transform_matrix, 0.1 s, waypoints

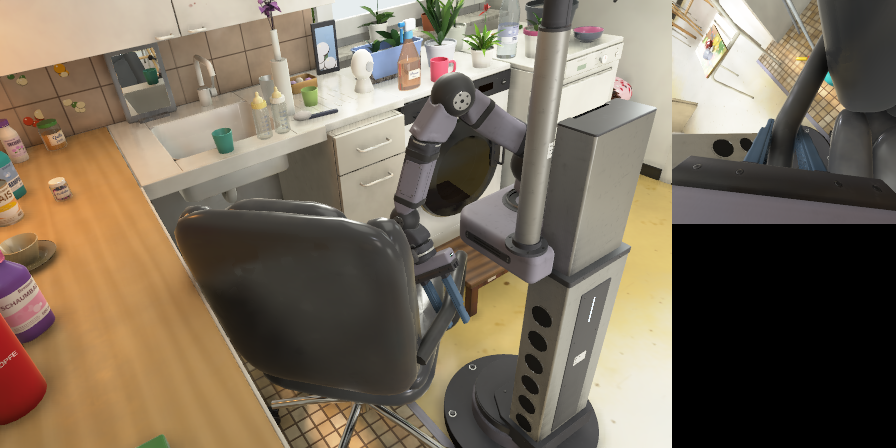R -5 296 644, -60 -7 -80, 64 56 -53, 36. Camera -630 897 1504, 75 -38 -55, -51 -85 -11
matrix: -0.483 0.638 -0.600 -0.005 0.828 0.556 -0.074 0.296 0.287 -0.532 -0.797 0.644; gripper: 0.036

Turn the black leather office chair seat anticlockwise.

matrix: -0.514 0.615 -0.598 0.000 0.808 0.581 -0.097 0.288 0.288 -0.533 -0.796 0.646; gripper: 0.076
